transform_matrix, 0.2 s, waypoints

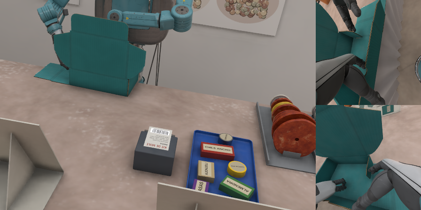R 463 -158 88, -22 80 -56, 85 -12 -51, 96, tips 15 -13 123, 21 102 125, 4 106 125. L 409 4 40, -20 44 -88, -76 49 42, 96, tips 16 12 123, 21 -103 125, 4 -106 125. Base. Camera 1910 324 747, -87 -6 -50, -14 98 12
right matrix: 0.471 0.853 -0.224 0.463 0.594 -0.120 0.795 -0.158 0.652 -0.508 -0.563 0.088; gripper: 0.096; thumb: 0.015 -0.013 0.123; index: 0.021 0.102 0.125; middle: 0.004 0.106 0.125
left matrix: -0.617 -0.763 -0.195 0.409 -0.750 0.494 0.440 0.004 -0.239 0.418 -0.877 0.040; gripper: 0.096; thumb: 0.016 0.012 0.123; index: 0.021 -0.103 0.125; middle: 0.004 -0.106 0.125
base: 0.000 0.000 0.000

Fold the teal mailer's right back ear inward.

right matrix: 0.472 0.852 -0.226 0.464 0.593 -0.118 0.796 -0.159 0.652 -0.510 -0.561 0.087; gripper: 0.095; thumb: 0.015 -0.012 0.122; index: 0.022 0.107 0.123
left matrix: -0.624 -0.748 -0.225 0.408 -0.746 0.487 0.454 0.005 -0.230 0.451 -0.862 0.032; index: 0.030 -0.124 0.115
